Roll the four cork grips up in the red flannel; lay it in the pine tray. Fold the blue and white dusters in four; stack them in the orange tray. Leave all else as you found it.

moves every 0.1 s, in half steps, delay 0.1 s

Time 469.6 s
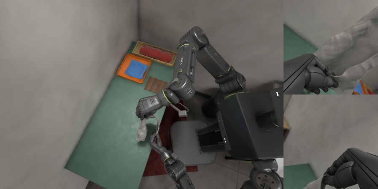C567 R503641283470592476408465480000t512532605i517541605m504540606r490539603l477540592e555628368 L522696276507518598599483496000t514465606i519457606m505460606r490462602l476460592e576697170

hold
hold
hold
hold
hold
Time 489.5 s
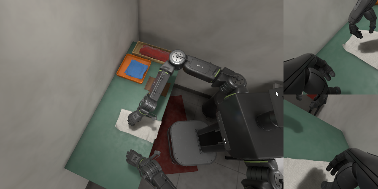C567 R494725295499600499414498449022t513522604i518557605m503557605r489557602l477559592e546667370 L492712247501600502586500448022t513478604i518444605m503443605r490443603l477442592e555645184

R536510496e519486530 L451490473495530503500
R521508497e517490525 L465496483
Re515486524 L478498490498510501500
Le522474479
hold
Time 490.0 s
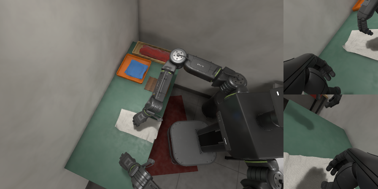C567 R501726295500600500413500450022t513522604i518557605m503557605r489557602l477559592e547667372 L486710243500600500576500435022t513478604i518444605m503443605r490443603l477442592e553650184

hold
hold
R499512496
R506518493
R513530489
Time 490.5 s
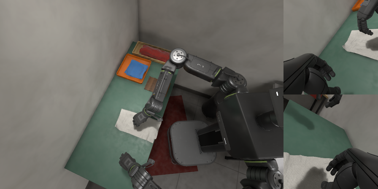C567 R501726295501600500413500450022t513522604i518557605m503557605r489557602l477559592e547666372 L486710243499600500576500435022t513478604i518444605m503443605r490443603l477442592e553650184

R520536484500502498500
R523542481
R525544481500502500500
R522546485
R520544486
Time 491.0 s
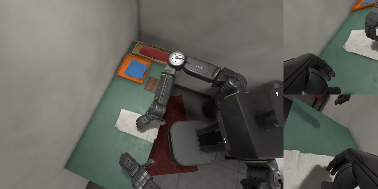C567 R506733292501600500413500451022t513522604i518557605m503557605r489557602l477559592e547670370 L486710243499600500576500435022t513478604i518444605m503443605r490443603l477442592e553650184

R513544489
R509542490
R504538493
R503532495
hold
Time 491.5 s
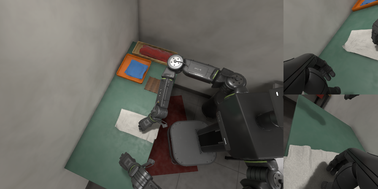C567 R509741290500600500413500451022t513522604i518557605m503557605r489557602l477559592e547675369 L486710243499600500576500435022t513478604i518444605m503443605r490443603l477442592e553650184

hold
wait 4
R495506503
R493506502
hold
hold
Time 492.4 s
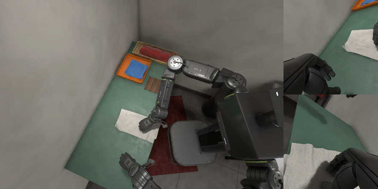C567 R509743290500600500413500451022t513522604i518557605m503557605r489557602l477559592e547677369 L486710243499600500576500435022t513478604i518444605m503443605r490443603l477442592e553650184

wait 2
R496506501
R496508501
hold
R496510499
hold
R496510499
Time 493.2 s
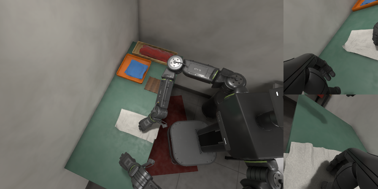C567 R509743290500600500413500451022t513522604i518557605m503557605r489557602l477559592e547677369 L486710243499600500576500435022t513478604i518444605m503443605r490443603l477442592e553650184

hold
Ri500499500
hold
Rt500500501
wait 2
R498508500t501499500
R502508499
R507508496
R514508493
R517508490
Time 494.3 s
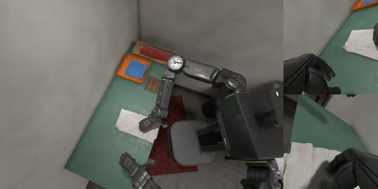C567 R510743290500600500413500451021t512522604i518556605m503556605r489557602l477559592e547677369 L486710243499600500576500435022t513478604i518444605m503443605r490443603l477442592e553650184

R519508490
R519508490
R521508491502500499500
R519508490
R516508492
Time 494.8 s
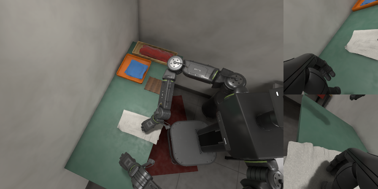C567 R514743288500600500413500452022t513522604i518556605m503556605r489557602l477559592e547678369 L486710243499600500576500435022t513478604i518444605m503443605r490443603l477442592e553650184

R510508494
hold
R500508498t500499500i501500500
hold
hold
hold
